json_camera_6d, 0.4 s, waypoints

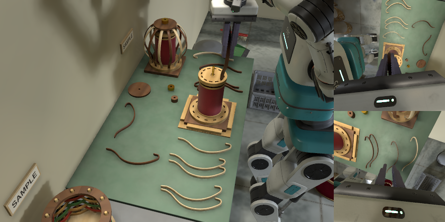R 264 -328 1517, -3 82 58, 10 -57 81, 21. L 193 -185 1058, 0 75 66, -100 0 0, 11. Base. Camera 958, -1 -73 -68
{"right": {"position": [0.264, -0.328, 1.517], "rotation": [-0.994, -0.086, 0.067, 0.104, -0.572, 0.814], "gripper": 0.021}, "left": {"position": [0.193, -0.185, 1.058], "rotation": [0.001, 0.662, -0.750, -1.000, -0.001, -0.002], "gripper": 0.011}, "base": [0.000, 0.000, 0.000]}

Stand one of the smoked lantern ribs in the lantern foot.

{"right": {"position": [0.275, -0.269, 1.606], "rotation": [-0.926, -0.251, 0.282, 0.377, -0.628, 0.681], "gripper": 0.021}, "left": {"position": [0.204, -0.073, 1.133], "rotation": [0.245, 0.621, -0.744, -0.969, 0.169, -0.178], "gripper": 0.000}, "base": [0.000, 0.000, 0.000]}
